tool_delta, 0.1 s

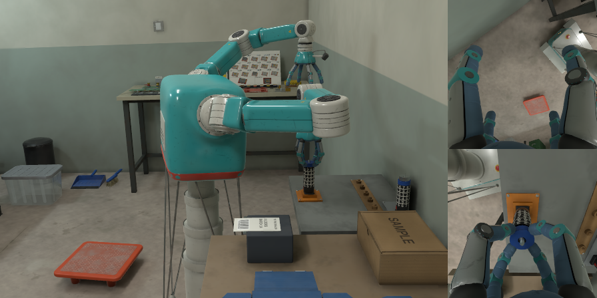R 254 465 1438, 0 100 -1, 67 0 -74, 29, tips 0 -22 123, 21 0 122, 0 21 123, -21 0 122. L 323 288 1961, 0 100 0, 19 0 -98, 126, tips 0 73 123, 73 0 123, 0 -73 123, -73 0 123. Base. Camera 583, -1 28 96, 100 4 0

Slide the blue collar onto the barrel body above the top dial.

R500500502500500500485t500505498i493500498m500493497r506500498 L500500500 B500500500
